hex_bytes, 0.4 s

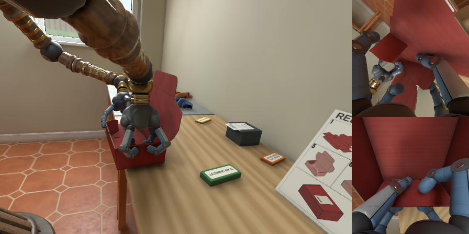R -81 347 584, 8 99 -15, 93 -13 -35, 24, tips 0 -7 182, 34 0 132, -3 37 134, -38 2 135. L -182 333 845, 32 49 -81, -17 87 46, 46, tips 0 32 186, 102 0 179, 0 -34 132, -83 0 179. Base. Camera 380, 3 31 95, 99 -10 0

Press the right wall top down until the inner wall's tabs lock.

83E7D2862A5AA427ACFCF8008477D280080080081D7F77EE82B7F47D68027FD802800800800BAE800800800800800800800800800800800800800800800
